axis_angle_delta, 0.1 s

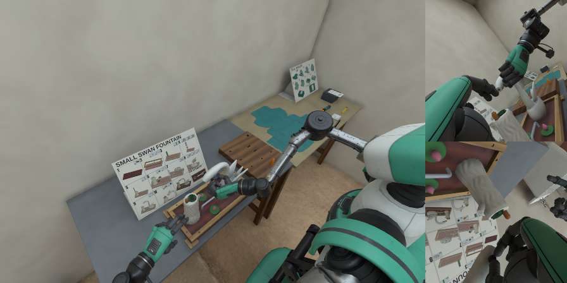R 520 184 203, 100 -5 -6, 1 86 -51, 1, tips 18 34 107, 19 55 108, 7 44 67, -10 42 59, -21 40 53. L 453 398 160, 19 -74 -64, -17 62 -77, 83, tips 15 2 125, 24 -96 126, 7 -96 125, -10 -41 66, -22 -39 59. Base. Camera 158 558 889, 51 -53 -67, -69 -72 4

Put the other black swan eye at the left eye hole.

right position: 0.0 0.0 0.0; rotation: -0.01 0.82 -0.58 0.8; thumb: 0.1 0.3 -0.1; index: 0.0 -0.3 -0.2; middle: 0.0 0.0 0.0; ring: 0.0 0.0 0.0; little: 0.0 0.0 0.0
left position: 0.0 0.0 0.0; rotation: -0.76 -0.61 0.23 0.1; gripper: 8.3; thumb: 0.0 0.0 0.0; index: 0.0 0.0 0.0; middle: 0.0 0.0 0.0; ring: 0.0 0.0 0.0; little: 0.0 0.0 0.0
